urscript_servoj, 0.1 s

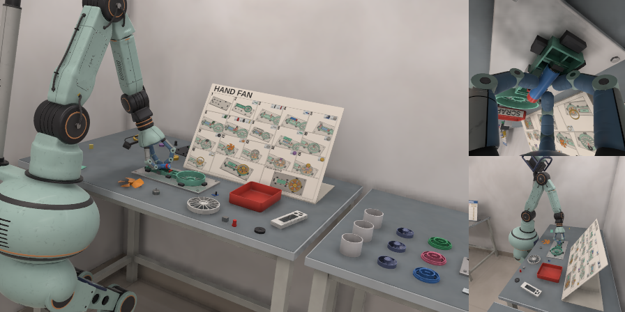R joints 2 10 141 -74 24 67, 321 -109 29, 17 -39 -90, 98 5 17, 19, tips 0 -20 132, 13 9 132, -14 9 133. Torso joints 168. Base. Camera -1092 -1137 646, 84 44 -30, 49 -87 9
servoj([0.0326, 0.1684, 2.4533, -1.2834, 0.4112, 1.1763])
rq_move(220)
set_thumb([0.000, -0.020, 0.132])
set_index([0.013, 0.009, 0.132])
set_middle([-0.014, 0.009, 0.133])
set_torso([0.168])
set_base([0.000, 0.000, 0.0000])

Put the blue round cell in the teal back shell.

servoj([0.0270, 0.1707, 2.4563, -1.2989, 0.4125, 1.2029])
rq_move(226)
set_thumb([0.000, -0.018, 0.132])
set_index([0.013, 0.006, 0.132])
set_middle([-0.014, 0.007, 0.132])
set_base([0.000, 0.000, 0.0003])
